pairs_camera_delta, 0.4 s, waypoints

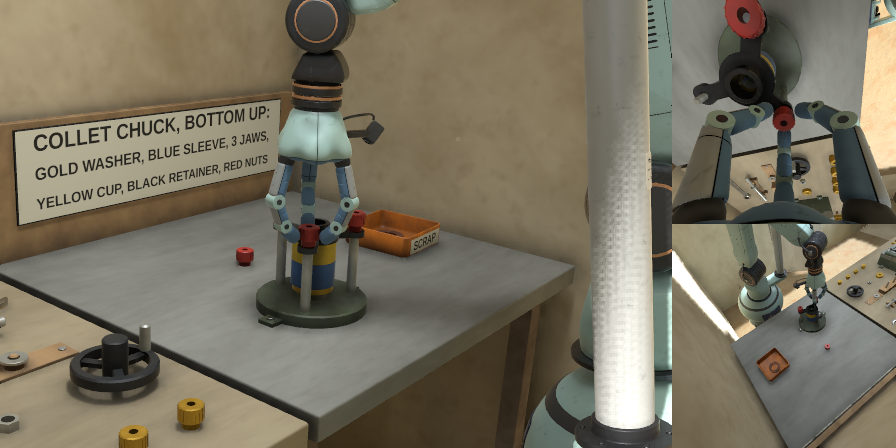R -33 6 1043, -6 96 28, 10 29 -95, 30, tips 0 -23 147, 20 12 147, -20 12 147. Base. Camera 434, 6 -96 -29

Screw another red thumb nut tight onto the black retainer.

position x=+0 y=+0 z=+0 rotation rx=-0.1 ry=+1.4 rz=+0.5 grip=-11 thumb thumb_x=+0 thumb_y=+6 thumb_z=+0 index index_x=-5 index_y=-3 index_z=+0 middle middle_x=+4 middle_y=-3 middle_z=+0 | base forward=-1 left=+0 turn_left=+0.0
